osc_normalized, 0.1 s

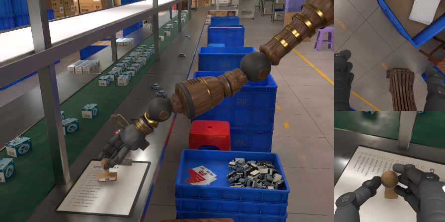R 766 -555 83, 67 -31 -67, -42 -91 0, 27, tips 0 -22 145, 23 15 146, 0 22 147, -23 15 146. L 699 237 236, 0 0 -100, 0 -100 0, 126, tips 0 76 145, 23 -74 147, 0 -74 147, -23 -74 147. Camera 1193 336 602, -56 -75 -34, -80 60 -2

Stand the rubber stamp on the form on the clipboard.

[0.000, 0.001, -0.025, 0.000, 0.000, 0.000, 0.81, 0.000, 0.000, 0.000, 0.000, 0.000, 0.000, 0.000, 0.000, 0.000, 0.000, 0.000, 0.000, 0.000, 0.000, 0.000, 0.000, 0.000, 0.000, -1.00, 0.000, 0.000, 0.000, 0.000, 0.000, 0.000, 0.000, 0.000, 0.000, 0.000, 0.000, 0.000]
